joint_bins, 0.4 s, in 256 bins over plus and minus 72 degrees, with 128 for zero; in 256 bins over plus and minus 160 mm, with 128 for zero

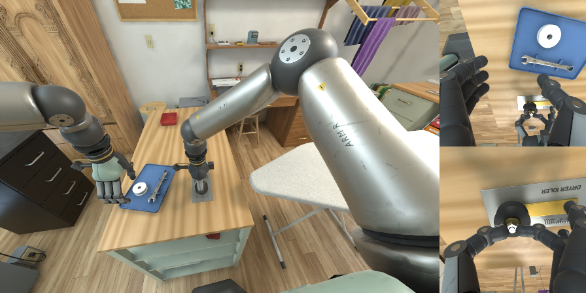R joints 120 -1 -137 96 -41 25 -169, 518 -12 55, 0 -1 -100, 100 -9 0, 8, tips 0 -14 128, 23 77 145, 0 11 130, -23 77 145. L joints 133 41 -130 117 -67 24 -32, 477 235 169, -1 -1 -100, 98 -20 0, 72, tips 0 46 145, 23 -44 147, 0 -44 147, -23 -44 147. Torso joints 651. Base. Head -11 42. Camera 137 -15 605, 73 -15 -67, -20 -98 0

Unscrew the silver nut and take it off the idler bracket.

128 129 128 128 129 128 127 37 128 124 128 128 130 127 128 133 128 128 130 127 128 128 128 128 128 128 128 145 128 128 128 128 128 128 128 128 128 128 128 128 128 128 128 128 128 128
